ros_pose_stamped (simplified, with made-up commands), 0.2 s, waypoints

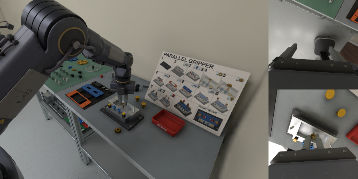R 572 -311 71, 0 0 -100, 28 -96 0, 17. L 434 297 230, 0 0 -100, 0 -100 0, 110. Base. Camera 93 -574 494, 78 33 -53, 41 -91 4
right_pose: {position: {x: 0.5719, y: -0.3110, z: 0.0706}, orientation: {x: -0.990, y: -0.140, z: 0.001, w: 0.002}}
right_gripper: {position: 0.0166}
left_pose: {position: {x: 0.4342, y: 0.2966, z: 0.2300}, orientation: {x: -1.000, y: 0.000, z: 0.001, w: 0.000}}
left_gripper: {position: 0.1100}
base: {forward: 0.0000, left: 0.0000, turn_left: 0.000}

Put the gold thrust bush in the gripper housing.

right_pose: {position: {x: 0.5719, y: -0.3107, z: 0.0658}, orientation: {x: -0.990, y: -0.140, z: 0.002, w: 0.002}}
right_gripper: {position: 0.0000}
left_pose: {position: {x: 0.4342, y: 0.2967, z: 0.2300}, orientation: {x: -1.000, y: 0.000, z: 0.002, w: 0.000}}
